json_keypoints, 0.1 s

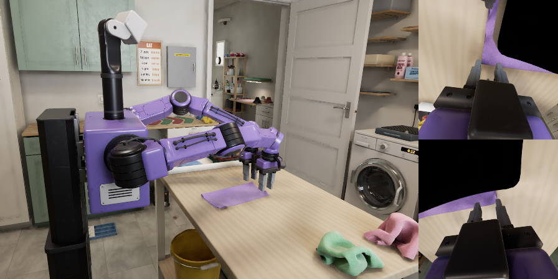R 634 -18 881, -2 6 -100, 99 15 -1, 34. L 623 95 882, 0 -5 -100, -99 -14 0, 32. Base. Camera -8 -959 1357, 37 90 -24, 93 -37 2
{"right": {"points": [636.2, -25.0, 1001.2, 607.4, -22.4, 881.7, 660.5, -14.2, 881.2]}, "left": {"points": [622.9, 100.2, 1002.1, 597.4, 91.1, 882.3, 649.3, 98.3, 882.1]}, "base": [0.0, 0.0, 0.000]}

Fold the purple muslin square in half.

{"right": {"points": [640.6, -22.1, 990.0, 612.7, -19.5, 870.3, 665.7, -11.4, 870.1]}, "left": {"points": [625.9, 95.2, 991.9, 601.2, 86.0, 871.9, 653.1, 93.2, 872.1]}}
